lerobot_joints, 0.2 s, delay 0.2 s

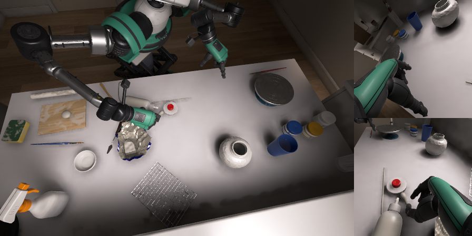R joints 79 129 -69 128 -34 47 156, 384 -358 38, -14 48 -87, 97 22 -3, 12, tips 15 27 124, 15 66 125, 6 43 74, -10 40 66, -22 39 59. L joints 106 13 -65 114 53 -115 82, 494 -52 116, 0 0 -100, -100 0 0, 72, tips 15 12 123, 16 -106 124, 6 -44 74, -10 -40 66, -21 -39 60. Torso joints 63. Camera 650 -579 708, -23 36 -90, 82 57 2
{"right_j1.pos": 79.0, "right_j2.pos": 128.5, "right_j3.pos": -68.6, "right_j4.pos": 128.2, "right_j5.pos": -33.8, "right_j6.pos": 46.6, "right_j7.pos": 155.9, "right_grip.pos": 13, "right_thumb_x.pos": 14.7, "right_thumb_y.pos": 27.4, "right_thumb_z.pos": 124.5, "right_index_x.pos": 15.1, "right_index_y.pos": 65.6, "right_index_z.pos": 125.4, "right_middle_x.pos": 6.1, "right_middle_y.pos": 43.3, "right_middle_z.pos": 73.9, "right_ring_x.pos": -9.9, "right_ring_y.pos": 40.0, "right_ring_z.pos": 66.2, "right_little_x.pos": -21.6, "right_little_y.pos": 39.3, "right_little_z.pos": 59.4, "left_j1.pos": 106.5, "left_j2.pos": 13.2, "left_j3.pos": -64.7, "left_j4.pos": 114.0, "left_j5.pos": 52.6, "left_j6.pos": -115.2, "left_j7.pos": 82.3, "left_grip.pos": 75, "left_thumb_x.pos": 15.2, "left_thumb_y.pos": 12.3, "left_thumb_z.pos": 123.0, "left_index_x.pos": 15.5, "left_index_y.pos": -105.5, "left_index_z.pos": 123.8, "left_middle_x.pos": 6.1, "left_middle_y.pos": -43.6, "left_middle_z.pos": 74.2, "left_ring_x.pos": -10.1, "left_ring_y.pos": -39.9, "left_ring_z.pos": 65.8, "left_little_x.pos": -21.1, "left_little_y.pos": -39.0, "left_little_z.pos": 59.8, "t1.pos": 63.5}

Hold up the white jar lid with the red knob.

{"right_j1.pos": 78.6, "right_j2.pos": 128.3, "right_j3.pos": -70.2, "right_j4.pos": 128.7, "right_j5.pos": -34.1, "right_j6.pos": 45.1, "right_j7.pos": 154.8, "right_grip.pos": 13, "right_thumb_x.pos": 14.7, "right_thumb_y.pos": 26.6, "right_thumb_z.pos": 124.7, "right_index_x.pos": 14.7, "right_index_y.pos": 66.2, "right_index_z.pos": 125.4, "right_middle_x.pos": 6.0, "right_middle_y.pos": 43.2, "right_middle_z.pos": 73.9, "right_ring_x.pos": -9.9, "right_ring_y.pos": 40.0, "right_ring_z.pos": 66.2, "right_little_x.pos": -21.4, "right_little_y.pos": 39.3, "right_little_z.pos": 59.5, "left_j1.pos": 106.5, "left_j2.pos": 13.2, "left_j3.pos": -64.7, "left_j4.pos": 114.0, "left_j5.pos": 52.6, "left_j6.pos": -115.2, "left_j7.pos": 82.3, "left_grip.pos": 75, "left_thumb_x.pos": 15.1, "left_thumb_y.pos": 12.0, "left_thumb_z.pos": 123.1, "left_index_x.pos": 15.7, "left_index_y.pos": -105.7, "left_index_z.pos": 124.2, "left_middle_x.pos": 6.1, "left_middle_y.pos": -43.6, "left_middle_z.pos": 74.1, "left_ring_x.pos": -10.2, "left_ring_y.pos": -39.9, "left_ring_z.pos": 65.7, "left_little_x.pos": -21.1, "left_little_y.pos": -38.1, "left_little_z.pos": 60.0, "t1.pos": 63.5}
